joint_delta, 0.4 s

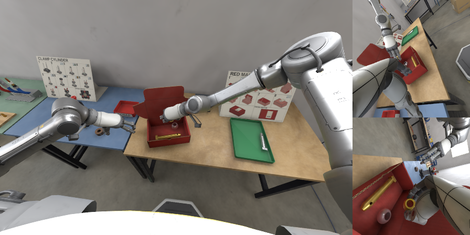R joints 94 32 -121 97 -41 -6 95, 572 89 124, 50 15 -85, -28 96 0, 29, tips 15 27 134, 26 72 135, 6 73 135, -12 47 60. L joints -3 68 -6 140 75 -64 -27, 437 321 152, 16 6 -98, -34 94 0, 104, tips 9 10 133, 25 -111 135, 7 -113 135, -11 -43 71. Torso joints 775. Base. Head 6 50. Camera 132 11 669, 64 7 -77, 11 -99 0

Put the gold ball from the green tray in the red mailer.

R480391492404553476500485t499518495i498491498m500492498r500499500 L502499498502498499503500t500500500i500498500m500500500r500500500 B500500500
